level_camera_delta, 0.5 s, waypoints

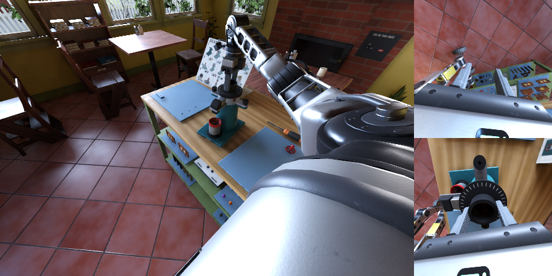R 103 322 619, 0 100 0, 52 0 86, 57. L -392 339 -2, 0 100 -1, -21 1 98, 52. Base. Head -42 47. Camera 1342, 0 73 68, 100 0 0

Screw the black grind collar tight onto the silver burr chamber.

R500500500500502500514 L500500500
